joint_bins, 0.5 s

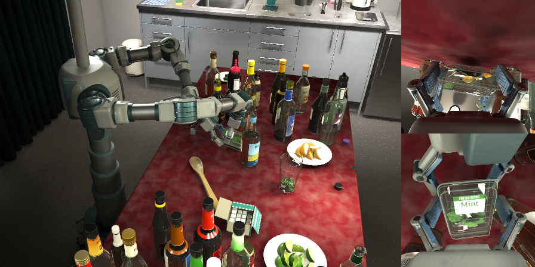R joints 98 18 -114 57 -55 76 -122, 595 -107 954, -18 23 -96, 45 88 12, 92. L joints 101 6 -124 93 42 -40 100, 574 -99 927, 60 -37 -71, 41 90 -12, 95. Torso joints 385. Camera 215 -1507 1963, 14 81 -57, 98 -17 0

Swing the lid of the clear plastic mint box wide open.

128 138 132 139 129 117 128 219 126 130 129 128 128 132 128 149 128
